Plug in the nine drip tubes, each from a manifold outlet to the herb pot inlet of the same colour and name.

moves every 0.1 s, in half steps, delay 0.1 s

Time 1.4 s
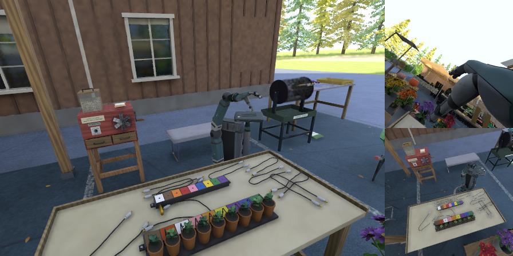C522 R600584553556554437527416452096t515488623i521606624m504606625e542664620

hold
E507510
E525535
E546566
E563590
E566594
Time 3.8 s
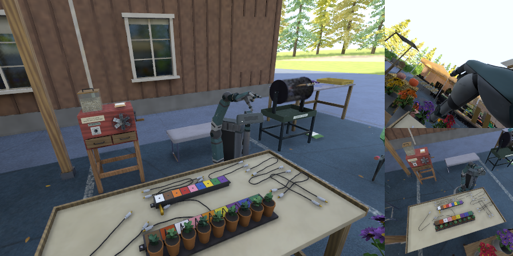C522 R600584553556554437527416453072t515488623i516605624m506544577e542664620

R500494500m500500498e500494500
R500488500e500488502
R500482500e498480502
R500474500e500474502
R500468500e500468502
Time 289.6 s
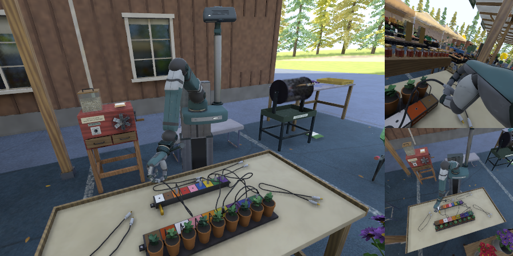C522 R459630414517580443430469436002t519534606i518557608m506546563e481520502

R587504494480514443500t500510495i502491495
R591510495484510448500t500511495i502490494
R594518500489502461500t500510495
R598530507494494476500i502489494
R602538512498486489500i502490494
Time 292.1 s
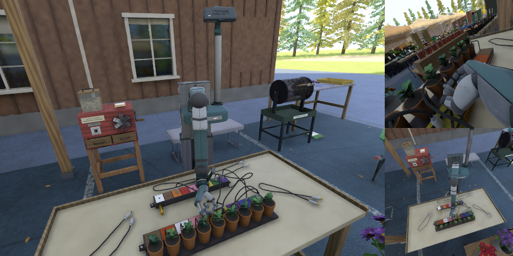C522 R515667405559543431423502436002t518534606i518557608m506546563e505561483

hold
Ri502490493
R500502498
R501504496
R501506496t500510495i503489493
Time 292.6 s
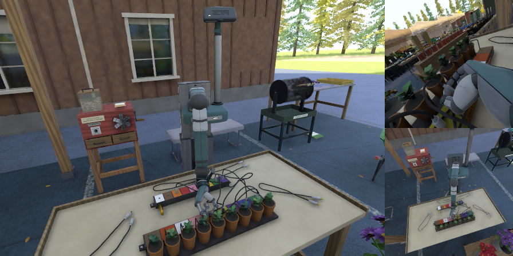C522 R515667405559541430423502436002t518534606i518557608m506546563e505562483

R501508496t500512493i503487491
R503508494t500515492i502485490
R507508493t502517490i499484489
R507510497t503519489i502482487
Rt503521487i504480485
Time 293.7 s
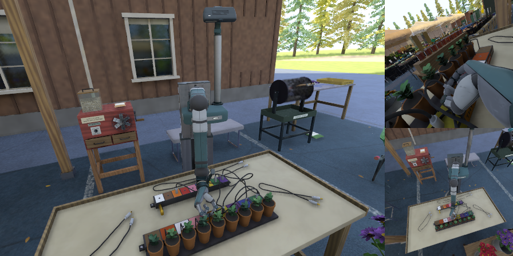C522 R514668405559541430423502436002t518534606i519557608m506546563e505564483

R495496495499514461500t502517491i504483488
R495498495500510469500t501513494i503486491m500500498
R498500498500504488500t500509496i502490494
R498500500t501510495i503489493m500500499
Rt501512494i503487491m500500501
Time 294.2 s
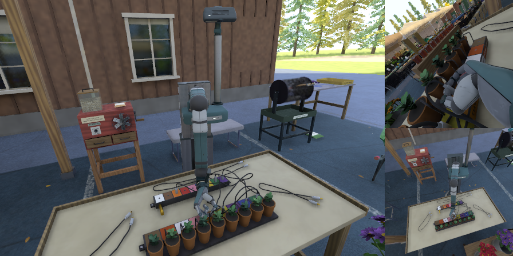C522 R514667404561529426421518442002t518534606i519557608m506546561e505564483

Rt501510495i501489492
Rt502512494i497488492
Rt502509496i500489494
Ri502490494
hold
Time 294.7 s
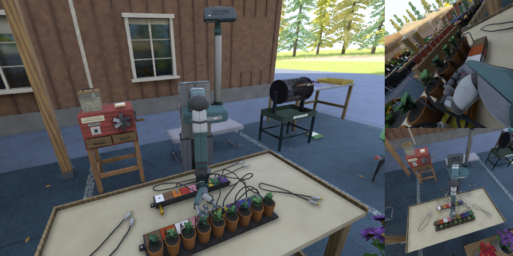C522 R514667404561529426421518442002t518534606i518557608m506546562e505564483

hold
hold
hold
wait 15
R500504498
R500506498502500500500
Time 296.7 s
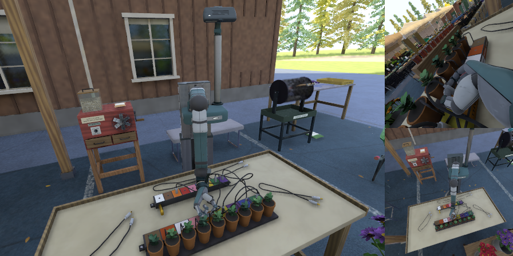C522 R514667404561529426421518442002t518534606i518557608m506546562e505564483

R498510498t501510495i503488492
R498510498t501509496i503489493
Rt501510495i503489492
R500504498t501512494i502487491
Rt501515492i497487491
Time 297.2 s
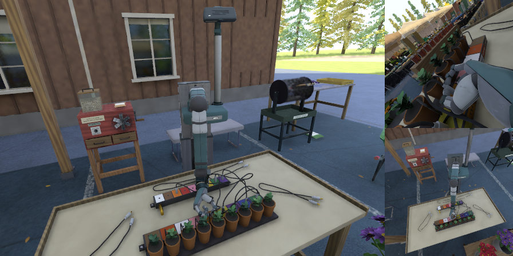C522 R513668404560530426420518442002t518533607i526555607m506546562e504565483

Rt502517491i497485490
Rt503519489i502482486
R500504502502500502500t503521488i505480485
R497502504503498505500
R497500507502498509500
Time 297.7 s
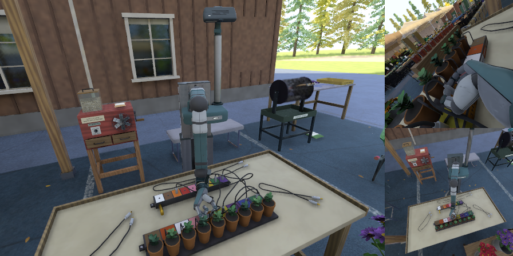C522 R513668404560531426420517442002t518534606i519556608m506546562e504565483

R496500511502496513500i505480484
R495500513503494517500
R497500514504492521500
R497500514504492523500
R497500514504492523500
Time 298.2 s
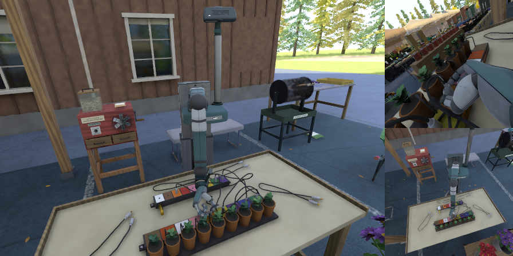C522 R512668406559541430422507438002t519534606i518556609m506546562e504562483

R500502512503494517500
R500504508502496509500
R501506506
hold
hold
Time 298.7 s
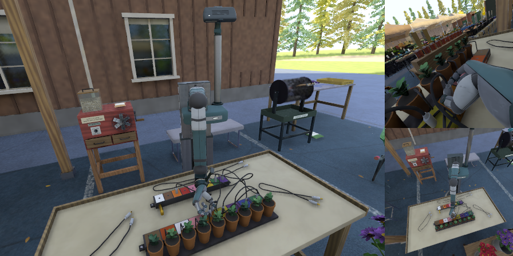C522 R512668407557547433423500436002t518534606i518557609m506546562e503561483

R499502504
hold
hold
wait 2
R497502504
hold
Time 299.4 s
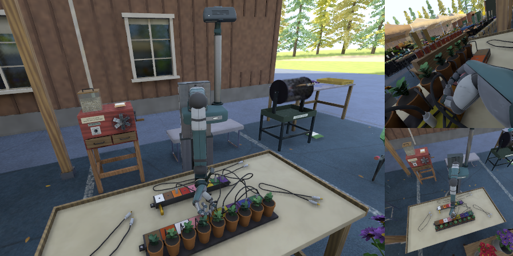C522 R512668407557547433424500436002t518534606i518557609m506546562e504561483

hold
Rt501520489i505479482
hold
hold
hold
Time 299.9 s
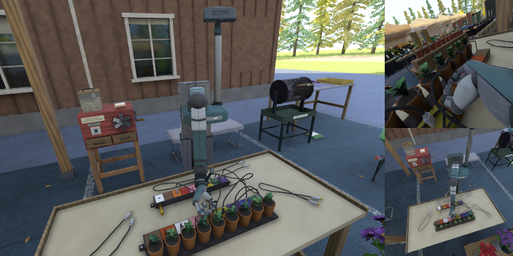C522 R512669407557547433423500436002t518534606i519557609m506546562e503561483

hold
R500502502505498505500
R502504500510496510500
R502508502509496508500
R501512504
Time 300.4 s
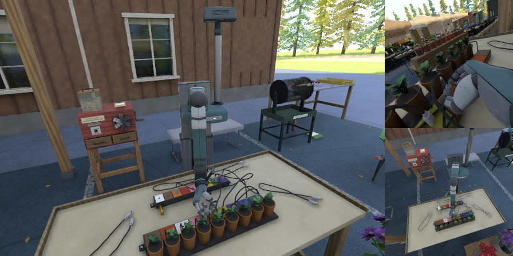C522 R512669407556552436425500434002t518534606i519557609m506546562e504559483

R501518504
R501522506
R501522506t503522486i504479484
R500528508
R502530509
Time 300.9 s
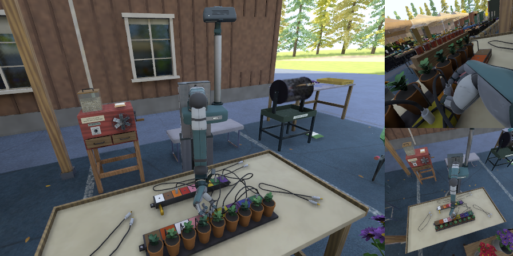C522 R513671407556552436425499434002t519535605i519557608m506546562e504561483

hold
R500508508
R497492507
R495492507
hold
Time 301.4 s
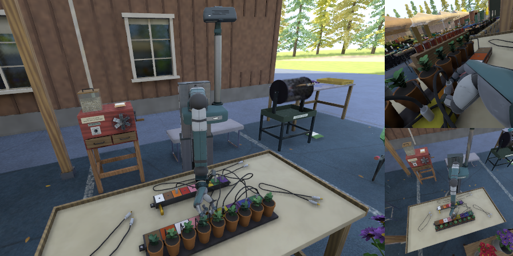C522 R513672407556553437425500434000t519536605i519557609m506546562e504562483

R497494506
Rt502521487i505477483
Ri504478483
R497498506t501513493i503486489m500499503
R497498507t499498500i500504496m500498507
R489490516500502500500t497484501i498517498m500497509
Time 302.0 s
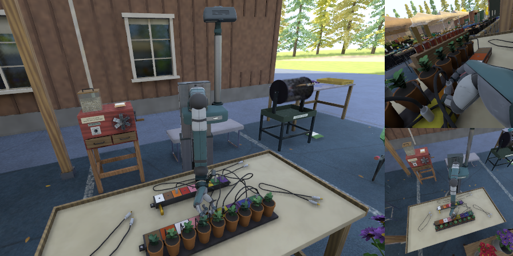C522 R513672407556553436425500434000t518536605i519557609m506545563e504562483

R481476525500504500500t497483501i498519498m500499508
R471452533500504500500t498484500i498516500m500500506
R468432539502506502500t500493500i499506500
R464410538506502509500
R465398534511498516500
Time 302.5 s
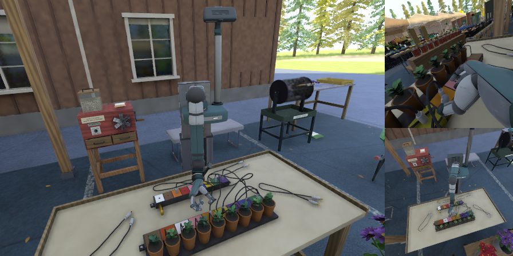C522 R507663414554554435423500436027t516518606i516577607m506543574e501551485

R466398526519492526500
R474406519526486532500
R480420510532478537500
R485432505535472539500
R489444502534470537500
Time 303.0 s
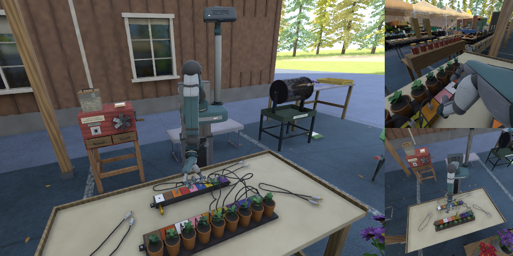C522 R499640421543576451430494429027t516518606i516576607m506543574e497521498

R492452500530470532500
R494464499524476523500
R494476499515484515500
R496488499509492508500
hold
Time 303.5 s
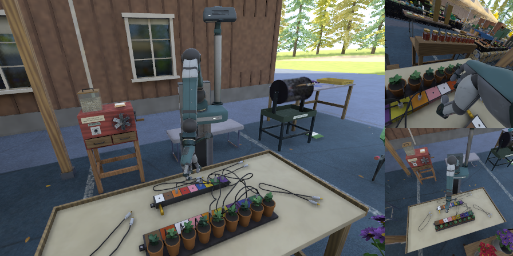C522 R496630423529593480449497414027t516518606i516576607m506543574e498509508

hold
hold
R518506503498498500500
R540512506498494500500
R571520512498488498500
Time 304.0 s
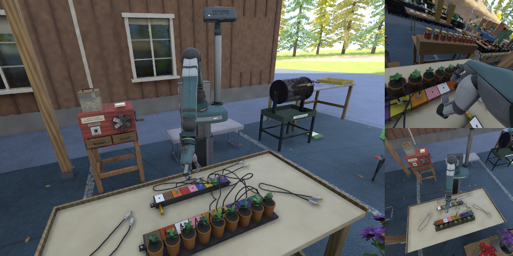C522 R497629423529594481450498413027t516518606i516576607m506543574e498509508

R597526515498484498500
R617526517497482495500
R625524518497480495500
R629524519497478495500
R631524519497478495500
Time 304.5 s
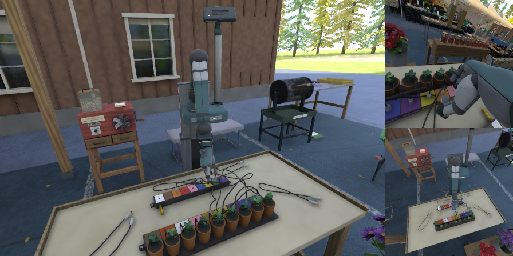C522 R521635427534593484463497407027t516518606i516576607m506543574e508511505

R631524519497478493500
R631522519497478493500
R630522521499478494500
R630522521499480494500
R630524521499480494500
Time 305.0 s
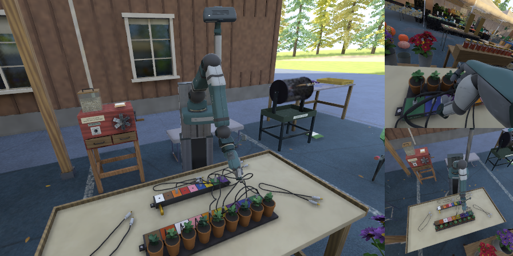C522 R554641432540591489482496402027t516518606i516576607m506543574e524517503

R631522519497480493500
R631522519497480493500
R628522521499482494500
R628522521499482494500
R628522521499482494500
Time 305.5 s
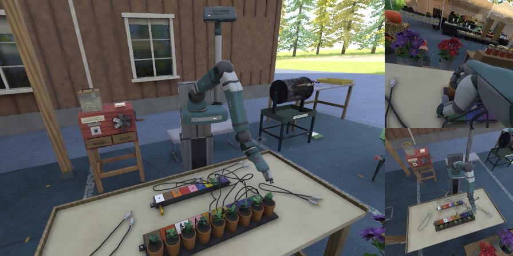C522 R588648437546589496499496400027t516518606i516576607m506543574e540526504

R630524521499484494500
R628524521499484494500
R628522521499486494500
R624524520501486494500
R611534517501488494500
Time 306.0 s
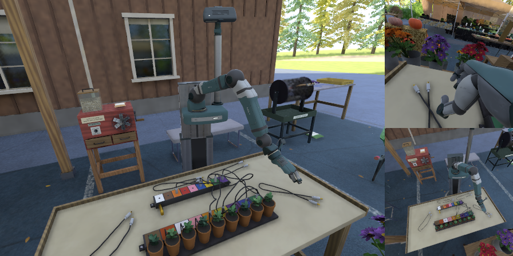C522 R621654442550586503514495401027t516518606i516576607m506543574e556539507

R593550514499490494500
R562572508
R532586504500498498500
R510576500
R500554498
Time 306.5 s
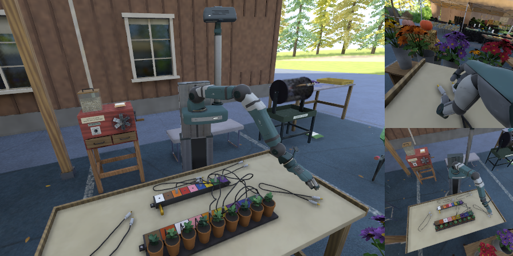C522 R642669446552585507521495402027t516518606i516576607m506543574e565560509

R496526499
R496510499
hold
hold
hold
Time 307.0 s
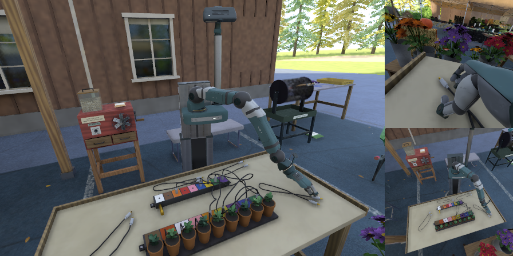C522 R642676446553585507521495402027t516518606i516576607m506543574e565567509

R500498500
hold
R500498500
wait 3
R517506485498500498500t501505500i501495500
R534512470497500495500
R534518470494500497500
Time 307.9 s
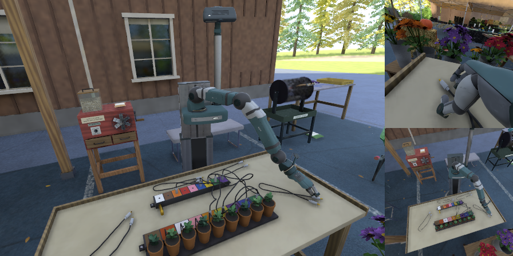C522 R645677444554584506521494402024t516520606i517574607m506543574e565569509

R523518478496500497500i500495500
R510522490t500501500
R503522496t500498500i500499500
R500518500t499500500i500498500m500500499
R500508502t500504500i500499500m500501500
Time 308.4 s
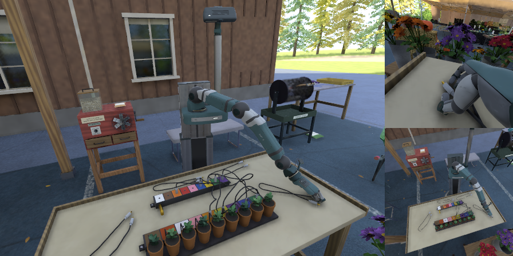C522 R649682440555583505521492402019t517522606i517569607m506543574e565582509

R501504515503500496500t500502500i500498500m500500499
R505502527505502495500t501503500i500500501m500500501
R508502540507502493500i500498500m500499500
R510502545508502491500t500501500i500500501m500500501
R510502545507502493500t500501500i500500499
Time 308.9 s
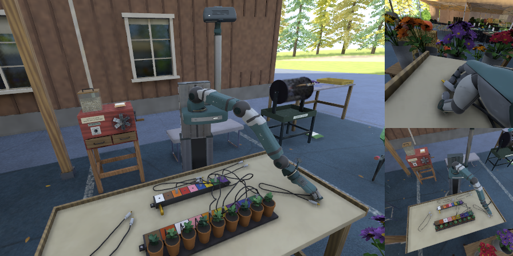C522 R650683446558581507519495402015t517526607i517567608m506543574e566581511

R511504539507502495500i500501500
R507506526505502497500
R504506513502500498500
hold
hold
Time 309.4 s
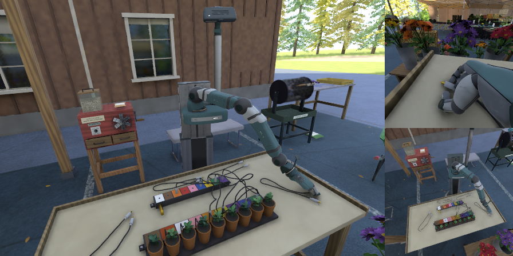C522 R652682452561578509518498402014t517526607i517568608m506543573e568577513

Rt500501500
R498502498t500505500
R497498493502502500500
R496500491
R494502491500502500500
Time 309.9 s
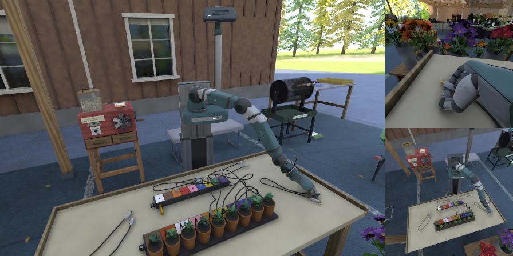C522 R651682451561579510517499401010t517531607i517568608m506543574e568577512

R493506493
R496506497t500497500i500499500
R500504500t500499499i500497499m500500499
R500502500t501502498i501494498m500500497
Rt500504498i501494498
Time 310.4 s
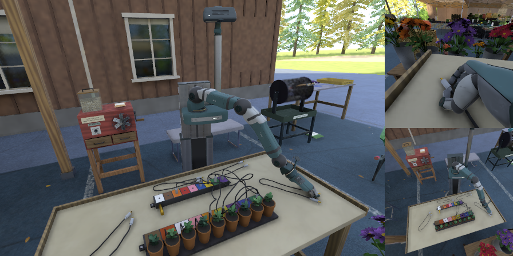C522 R651683450561579509517499401010t517530606i517566607m506544574e568578512

Ri501495499m500500497
Rm500500497
Rt500501500i500499500m500500497
Ri500499500
hold
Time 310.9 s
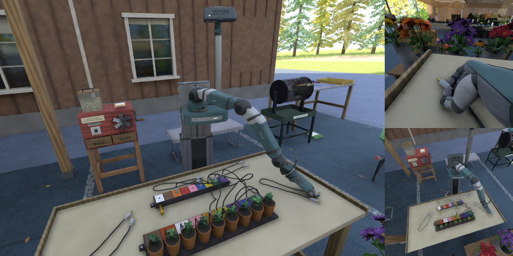C522 R650684450561579509517498401004t518534605i518561606m506544569e568578512

Rt500499500i500501500m500500502
Rt500498501m500500502
hold
Rt500499500i500501500
Rt500500501
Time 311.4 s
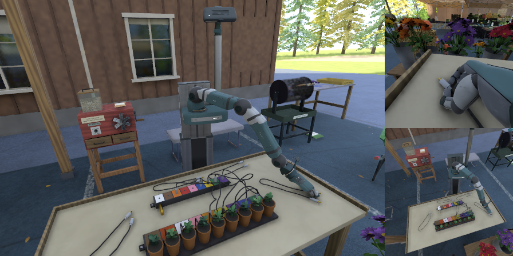C522 R650683450561579509517498401006t518532605i518562606m506543570e568578512

R504500501t500500499
R511500498t500499500i500501500m500500501
R511500498
hold
R500498498
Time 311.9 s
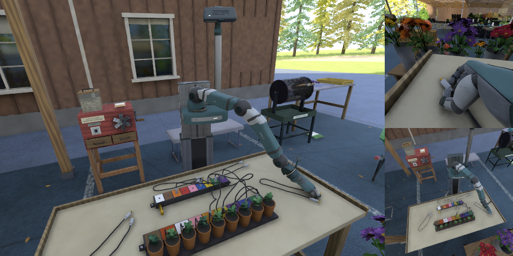C522 R652683450561579509517499401007t518532605i518564606m506543571e568579512

hold
R498500500m500500501
hold
Rt500504501i500497501m500500503
R500500500
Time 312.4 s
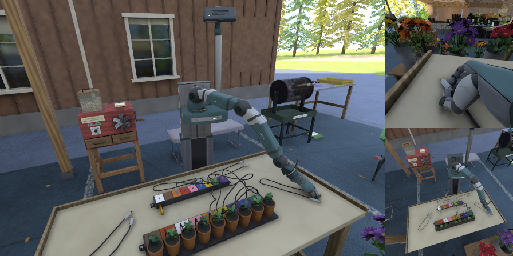C522 R652683450561579509517499401007t518531605i518564606m506543572e568579512

Ri500496501
Rt500499500i500500499
Rt500500499i500498499m500500498
Rt500502498i500497498m500500497
hold
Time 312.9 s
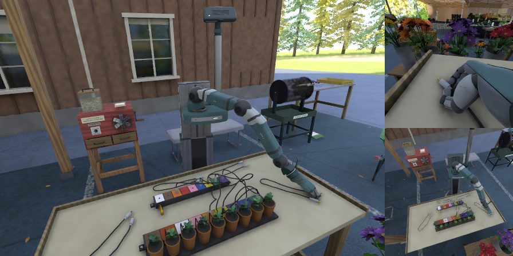C522 R652683450561579509517499401004t518534606i518561607m506543573e568580512

R500500500t500503499m500500497
R500502500t500501500i500499500m500500497
Rm500500497
Rm500500497
Rt500501500
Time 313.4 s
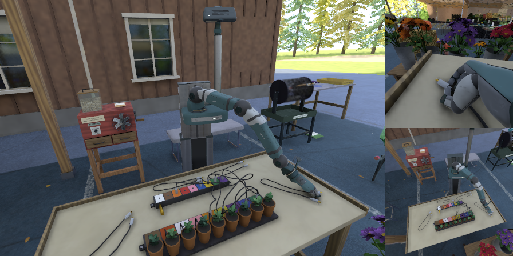C522 R652684450561579509517499401002t518535605i518560607m507543568e568580512

Ri500498500m500501498
R500500500i500499500m500500499
Rm500500501
Rt500499500i500502500
Rt500496500i500504500
Rt499493500i499506500
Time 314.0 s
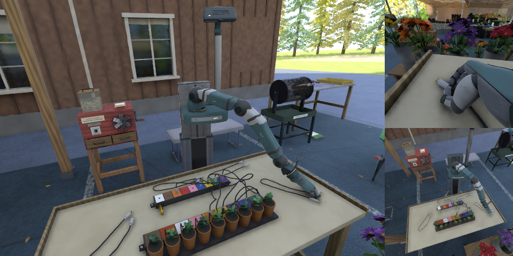C522 R652684450561579509517499401002t518535605i518560607m507544568e568580512

R500498500t499492501i499507500m500500503
Rt499492501i499506500m500500505
Rt499494502
Ri500500501m500500503
Rm500500502
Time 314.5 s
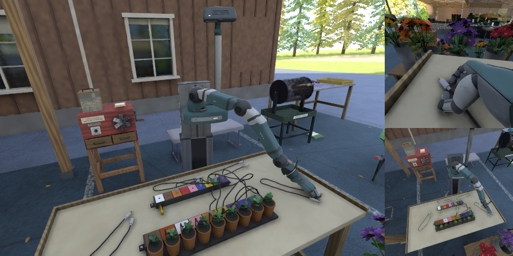C522 R652683450561579509517499401017t517525606i517568607m507544573e568579512

R500500500
Rt499500501
R504500501
R514500501500498500500t500501500
R521500498t500501500
hold
R504500499t500501500
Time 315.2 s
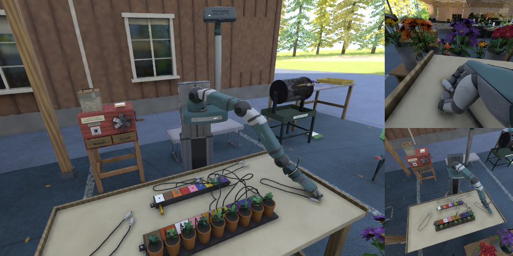C522 R654683450561579510518499402015t517525607i517567608m507543574e568581513

R498500498
hold
hold
hold
Rt500505500i500495500
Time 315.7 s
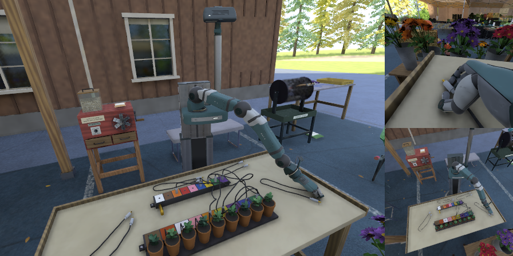C522 R655683450561579510518499402015t517526607i517567608m507543574e568582513

R500500500t501510500
Ri501495500
Rt500502499i501494499
R500500500t499495499i500499499
Rt499496498i500497498m500500499
